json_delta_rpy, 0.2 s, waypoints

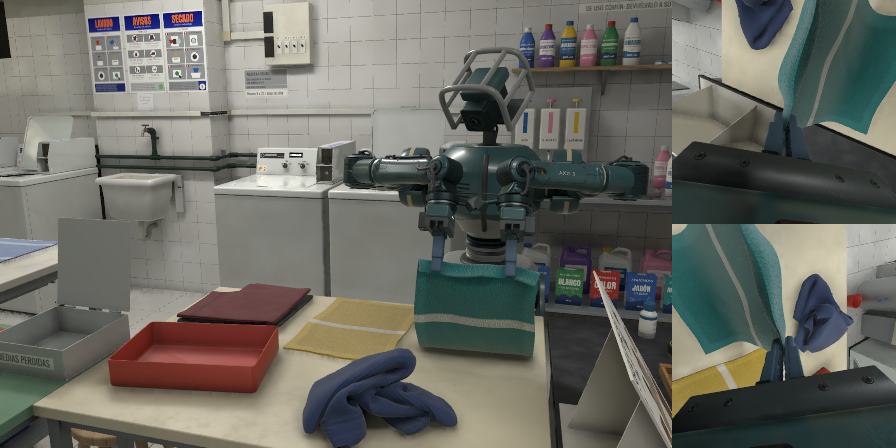R 613 -58 1040, 42 0 -91, 91 0 42, 5. L 610 89 1040, 43 1 -90, -90 -1 -43, 6. Base. Camera 1801 116 1397, -93 -31 -22, -31 95 -2

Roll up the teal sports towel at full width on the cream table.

{"right": {"position": {"x": 11.6, "y": -0.2, "z": 28.7}, "rotation": {"roll": 0.0, "pitch": -3.0, "yaw": 0.0}, "grip": 0.00}, "left": {"position": {"x": 11.6, "y": -0.2, "z": 29.7}, "rotation": {"roll": 0.0, "pitch": -3.0, "yaw": 0.0}, "grip": 0.00}, "base": {"forward": -0.2, "left": 0.0, "turn_left": 0.0}}
